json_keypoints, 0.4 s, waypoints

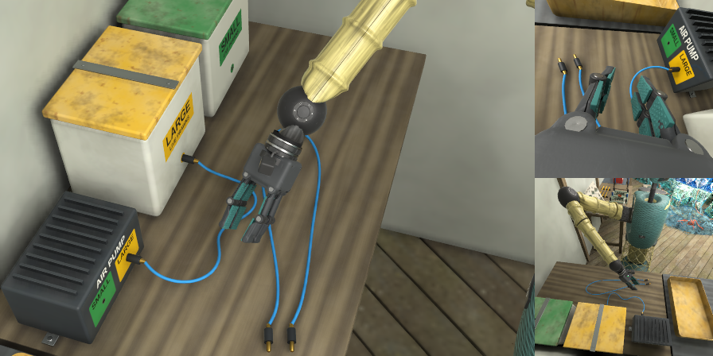R 684 28 931, 16 71 -68, 97 -23 0, 40. Base. Camera 302 726 1933, 29 -61 -74, -90 -43 0
{"arm": {"points": [664.7, -57.2, 1013.4, 655.3, 34.8, 931.3, 713.3, 21.3, 931.2]}, "base": [0.0, 0.0, 0.000]}

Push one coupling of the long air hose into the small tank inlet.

{"arm": {"points": [639.4, -4.1, 989.6, 590.2, 85.6, 920.1, 648.5, 97.5, 919.8]}, "base": [0.2, 0.0, 0.001]}
